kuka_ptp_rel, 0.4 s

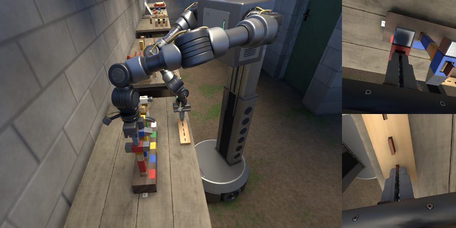R joints 61 2 -125 97 -57 -33 -66, 293 -59 40, 0 0 -100, 94 -33 -1, 4. L joints 93 18 -119 53 -69 19 -72, 659 282 290, -1 0 -100, -34 -94 0, 4. Torso joints 872. Base. Camera 714 841 818, -29 -75 -59, -92 39 -5

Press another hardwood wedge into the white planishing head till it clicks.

R: PTP_REL {A1 -0.06, A2 -0.01, A3 -0.03, A4 -0.16, A5 0.10, A6 0.04, A7 -0.15}
R: GRIP(0.0)
L: PTP_REL {A1 0.00, A2 -0.05, A3 -0.08, A4 -0.25, A5 -0.02, A6 0.14, A7 -0.18}
L: GRIP(0.3)
